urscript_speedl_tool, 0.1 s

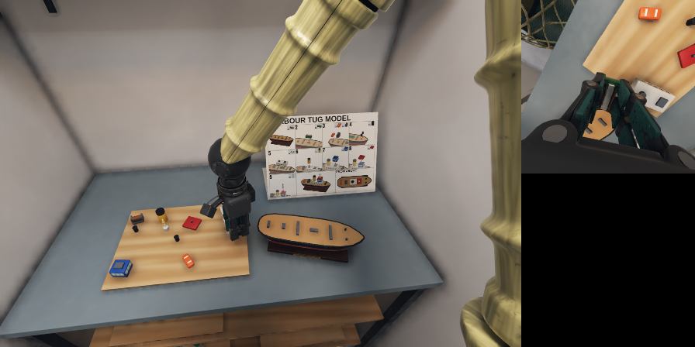R -63 520 389, 0 100 0, -45 0 89, 21. Camera 660, 0 65 76, 100 0 0

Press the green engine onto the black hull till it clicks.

speedl(in_tool([-0.229, -0.034, 0.014, 0.00, 0.00, 0.64]), a=5)
rq_move(255)
